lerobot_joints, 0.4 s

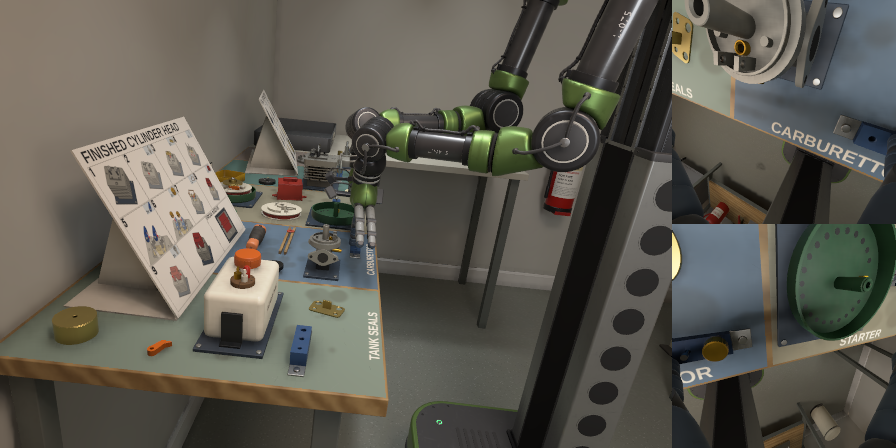R joints -17 6 81 18 -87 100, 473 -119 46, 0 -38 -92, 12 -92 38, 126, tips 0 -103 127, 12 102 129, -12 102 129. L joints -21 3 84 15 -77 115, 463 94 44, 0 38 -93, 12 -92 -37, 126, tips 0 102 127, 12 -103 129, -12 -103 128. Torso joints 810. Base. Camera 480 1009 426, 4 -94 -34, -99 -7 9
{"right_j1.pos": -17.1, "right_j2.pos": 6.0, "right_j3.pos": 81.4, "right_j4.pos": 17.9, "right_j5.pos": -86.5, "right_j6.pos": 100.3, "right_grip.pos": 100, "right_thumb_x.pos": 0.0, "right_thumb_y.pos": -102.6, "right_thumb_z.pos": 126.9, "right_index_x.pos": 11.5, "right_index_y.pos": 102.1, "right_index_z.pos": 129.0, "right_middle_x.pos": -11.5, "right_middle_y.pos": 102.1, "right_middle_z.pos": 129.0, "left_j1.pos": -21.3, "left_j2.pos": 3.5, "left_j3.pos": 84.1, "left_j4.pos": 15.1, "left_j5.pos": -77.2, "left_j6.pos": 115.5, "left_grip.pos": 100, "left_thumb_x.pos": 0.0, "left_thumb_y.pos": 102.2, "left_thumb_z.pos": 127.3, "left_index_x.pos": 11.5, "left_index_y.pos": -102.8, "left_index_z.pos": 128.6, "left_middle_x.pos": -11.5, "left_middle_y.pos": -102.5, "left_middle_z.pos": 128.4, "t1.pos": 810.3, "forward.pos": 0.0, "left.pos": 0.0, "turn_left.pos": 0.0}

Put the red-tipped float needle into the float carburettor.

{"right_j1.pos": -14.6, "right_j2.pos": 0.0, "right_j3.pos": 87.0, "right_j4.pos": 22.6, "right_j5.pos": -78.5, "right_j6.pos": 94.9, "right_grip.pos": 100, "right_thumb_x.pos": 0.0, "right_thumb_y.pos": -103.7, "right_thumb_z.pos": 125.9, "right_index_x.pos": 11.5, "right_index_y.pos": 102.4, "right_index_z.pos": 128.7, "right_middle_x.pos": -11.5, "right_middle_y.pos": 102.4, "right_middle_z.pos": 128.8, "left_j1.pos": -16.0, "left_j2.pos": 7.3, "left_j3.pos": 78.0, "left_j4.pos": 24.0, "left_j5.pos": -81.8, "left_j6.pos": 110.6, "left_grip.pos": 100, "left_thumb_x.pos": 0.0, "left_thumb_y.pos": 104.4, "left_thumb_z.pos": 124.7, "left_index_x.pos": 11.5, "left_index_y.pos": -102.8, "left_index_z.pos": 128.7, "left_middle_x.pos": -11.5, "left_middle_y.pos": -101.9, "left_middle_z.pos": 128.7, "t1.pos": 810.2, "forward.pos": -0.1, "left.pos": 0.0, "turn_left.pos": 0.0}
